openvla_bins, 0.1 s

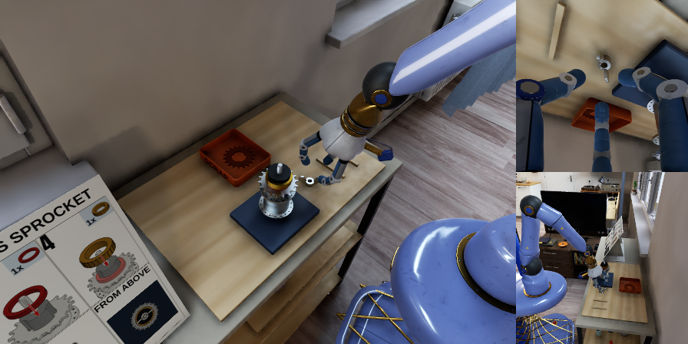R 135 -13 755, -28 49 83, -73 45 -51, 42, tips 0 -29 147, 25 14 147, -25 14 147. Camera 635, 2 -66 -75

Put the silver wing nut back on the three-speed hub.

128 128 128 128 128 128 76 128 128 128 128 128 128 128 128 128
